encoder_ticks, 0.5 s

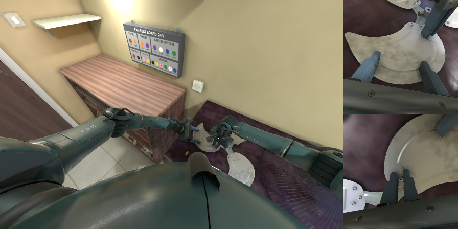R joints 53 32 -83 79 -119 71 -89, 462 -172 769, 1 0 -100, 65 76 0, 11. L joints 58 9 -110 46 -9 29 -111, 503 -68 767, 12 -82 -55, -99 -14 0, 72. Torso joints 469. Base. Head 11 49. Camera 103 16 1394, 65 13 -75, 20 -98 0
2648,2412,1100,2948,690,2860,1033,11,2705,2148,793,2575,1942,2374,784,72,469,0,0,2048,2179,2602

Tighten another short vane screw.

2650,2411,1104,2930,701,2856,1013,11,2695,2130,774,2541,1935,2378,794,73,468,0,0,2048,2179,2600
